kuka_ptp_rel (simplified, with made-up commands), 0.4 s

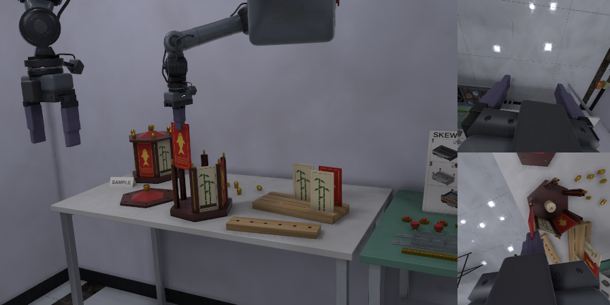R joints 61 66 -76 90 -76 -12 138, 452 -451 344, 2 -1 -100, -46 -89 0, 3. L joints 115 55 -128 112 -69 7 -147, 440 330 462, 0 0 -100, 94 -34 0, 94. Torso joints 728. Base. Camera -101 1151 628, 23 -95 -23, -97 -22 -5

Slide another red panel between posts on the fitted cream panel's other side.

R: PTP_REL {A1 -0.42, A2 -1.28, A3 -0.28, A4 -2.64, A5 0.50, A6 0.43, A7 -1.46}
